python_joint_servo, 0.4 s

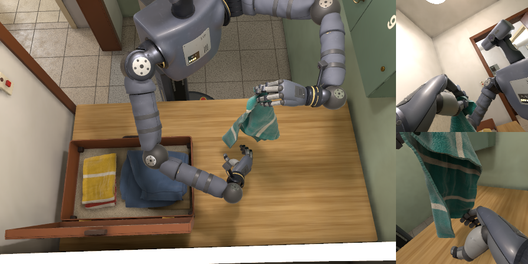R joints 49 27 -51 67 110 -94 -29, 460 -97 183, -74 19 -65, 24 97 0, 60, tips 15 9 124, 21 84 125, 4 84 125, -13 84 122, -27 86 109. L joints 107 26 -108 75 23 87 96, 426 -1 547, -67 -54 -52, 24 51 -83, 0, tips 16 -41 125, 22 -54 127, 7 -52 126, -12 -47 122, -27 -49 109. Torso joints 798. Base. Camera 662 -431 1402, -28 21 -94, 65 76 -2
right.servo_j([0.855, 0.480, -0.885, 1.174, 1.915, -1.633, -0.508])
right.gripper.move(0.060)
right.move_thumb(0.015, 0.009, 0.124)
right.move_index(0.021, 0.084, 0.125)
right.move_middle(0.004, 0.084, 0.125)
right.move_ring(-0.013, 0.084, 0.122)
right.move_little(-0.027, 0.086, 0.109)
left.servo_j([1.875, 0.459, -1.888, 1.317, 0.400, 1.525, 1.679])
left.gripper.move(0.000)
left.move_thumb(0.016, -0.041, 0.125)
left.move_index(0.022, -0.054, 0.127)
left.move_middle(0.007, -0.052, 0.126)
left.move_ring(-0.012, -0.047, 0.122)
left.move_little(-0.027, -0.049, 0.109)
torso.move(0.798)
base.move(0.000, 0.000, 0.000)

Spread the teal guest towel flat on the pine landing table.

right.servo_j([0.793, 0.539, -0.904, 1.329, 1.928, -1.577, -0.464])
right.move_ring(-0.013, 0.085, 0.122)
left.servo_j([1.874, 0.459, -1.889, 1.318, 0.399, 1.526, 1.677])
left.move_thumb(0.022, -0.085, 0.096)
left.move_index(0.018, -0.024, 0.111)
left.move_middle(0.005, -0.039, 0.118)
left.move_little(-0.028, -0.050, 0.109)
torso.move(0.799)
base.move(0.000, 0.000, 0.001)
